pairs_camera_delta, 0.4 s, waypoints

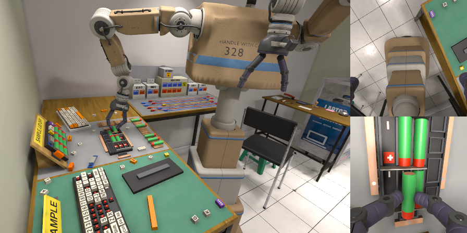R -308 53 931, -31 92 24, -81 -12 -58, 11, tips 0 -14 146, 0 13 146. L 281 -99 585, -10 92 38, -99 -6 -14, 126, tips 0 75 146, 0 -74 147. Base. Camera 482, 11 -92 -38

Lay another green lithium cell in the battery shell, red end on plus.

R: position x=+0 y=+3 z=+2 rotation rx=+0.1 ry=-0.2 rz=-0.1 grip=-11 thumb thumb_x=+0 thumb_y=+15 thumb_z=-6 index index_x=+0 index_y=-21 index_z=-10 | L: position x=+0 y=+0 z=+0 rotation rx=+0.0 ry=+0.0 rz=+0.1 | base forward=+0 left=+0 turn_left=+0.0
